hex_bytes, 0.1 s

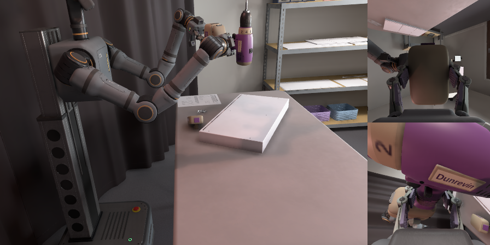R 185 170 1202, 44 9 90, 22 95 -20, 48. L 120 162 1266, 57 43 -70, 78 -2 62, 72. Camera 1357, -2 39 92, 100 6 0

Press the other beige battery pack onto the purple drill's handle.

800800800800800800AF97F37F281C80080080069B
